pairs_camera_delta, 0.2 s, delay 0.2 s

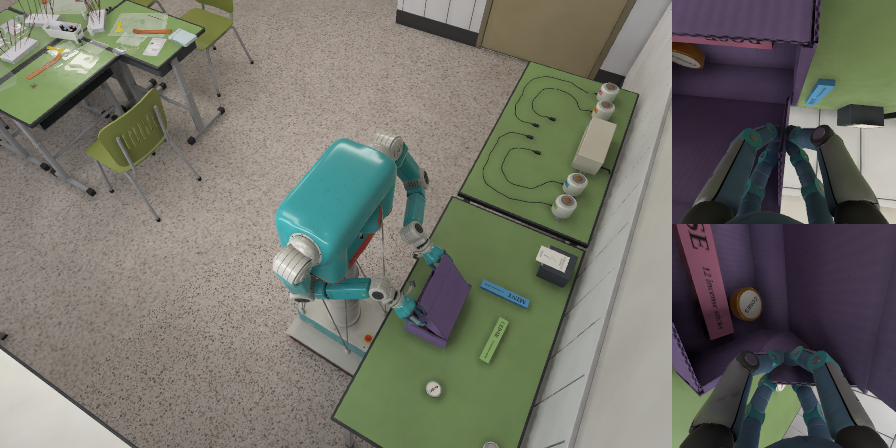R 316 347 1656, 77 59 26, -4 45 -89, 3, tips 0 -8 123, 7 0 122, 0 9 122, -8 0 122. L 432 179 1757, 70 69 19, 2 -28 96, 3, tips 0 9 122, 7 0 123, 0 -8 122, -8 0 124. Base. Camera 2501, -4 -54 -84

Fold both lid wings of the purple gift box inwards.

R: position x=-3 y=+5 z=+9 rotation rx=-2.7 ry=-2.5 rz=-1.0 grip=-3 thumb thumb_x=+0 thumb_y=+12 thumb_z=-7 index index_x=-18 index_y=+0 index_z=-11 middle middle_x=+0 middle_y=-19 middle_z=-12 ring ring_x=+18 ring_y=+0 ring_z=-12 | L: position x=-1 y=+2 z=+10 rotation rx=+3.1 ry=+2.2 rz=+1.2 grip=-3 thumb thumb_x=+0 thumb_y=-11 thumb_z=-7 index index_x=-20 index_y=-1 index_z=-14 middle middle_x=-1 middle_y=+17 middle_z=-10 ring ring_x=+24 ring_y=-1 ring_z=-15 | base forward=+0 left=+0 turn_left=+0.0
